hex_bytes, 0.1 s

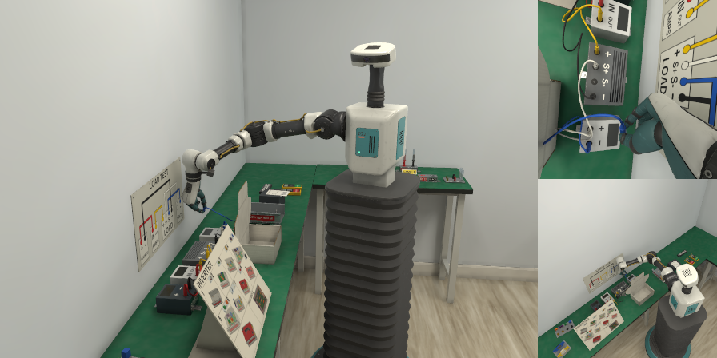R -283 724 1932, 36 80 49, -54 60 -58, 0, tips 14 37 125, 16 58 127, 7 45 63, -10 43 57, -22 42 51. Base. Camera 920, 0 30 96, 100 1 0

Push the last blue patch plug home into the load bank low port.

8058017FC800800800FFF8008008008008008008008008008008008008008008008007F981E
